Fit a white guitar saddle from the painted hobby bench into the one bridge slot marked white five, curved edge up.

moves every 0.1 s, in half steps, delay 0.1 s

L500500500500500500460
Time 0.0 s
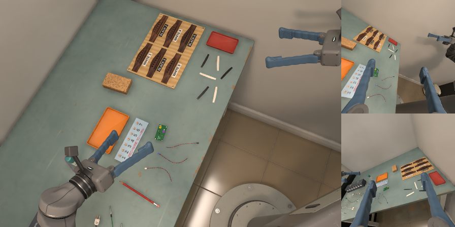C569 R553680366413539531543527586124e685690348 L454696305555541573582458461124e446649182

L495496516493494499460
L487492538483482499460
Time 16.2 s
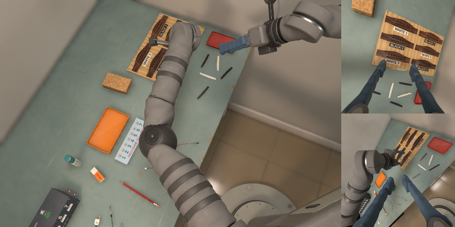C569 R522689372438575526577550540022e640668367 L479746400480593529533479592067e473680298

L471592517485504544500e614522553
L484562510487504538500e595520541
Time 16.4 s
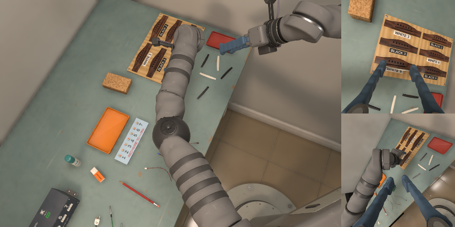C569 R522689372438575526577550540022e640668367 L476755403469592525536487592067e482681303

L492534504e562512525
hold
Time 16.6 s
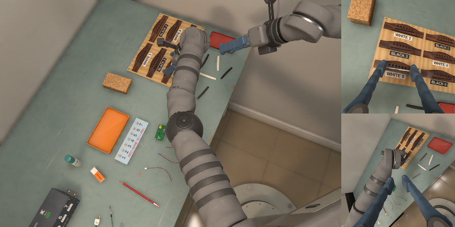C569 R522689372438575526577550540022e640668367 L474760403460589522538494592067e490683307

hold
hold
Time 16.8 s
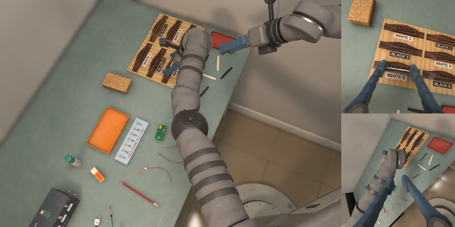C569 R522689372438574526577550540022e640668367 L474761403457588521539496592067e494683308

L502500501
hold
L502502501
L507506501503500500500
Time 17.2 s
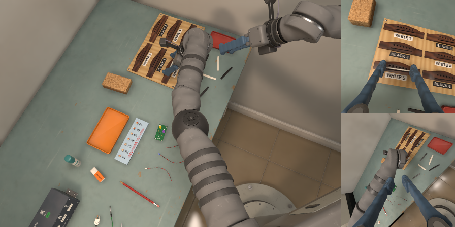C569 R522689372438574526577550540022e640668367 L474761403457588521539497592067e494684309

L513510500
L513512500503502500500
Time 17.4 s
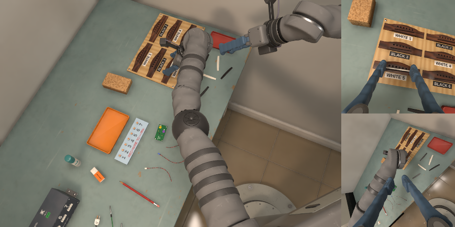C569 R522689372438574526577550540022e640668367 L474761403457588522539496592067e494684309

L507512501
hold
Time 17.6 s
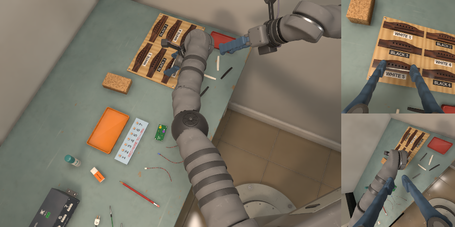C569 R522689372438574526577550540022e640668367 L476762403457588523539495592067e494684308

L497504500
L496504502
